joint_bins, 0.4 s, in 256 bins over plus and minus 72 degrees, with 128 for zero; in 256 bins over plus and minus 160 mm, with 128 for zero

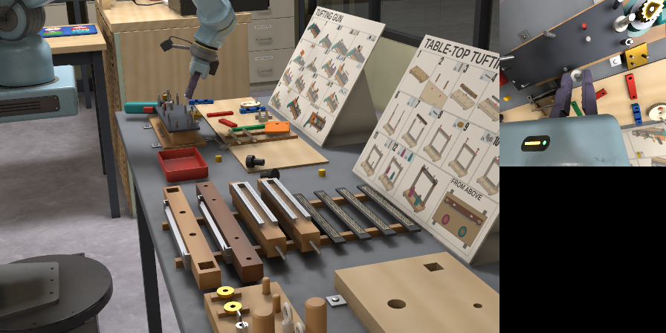R joints 25 48 -6 98 -22 65 -34, 454 -248 849, -39 7 -92, 19 98 0, 16. Torso joints 521. Base. Camera 188 -1858 1218, 23 91 -33, 96 -26 -4

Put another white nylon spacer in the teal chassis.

130 123 127 142 145 119 146 32 128 128 128 128
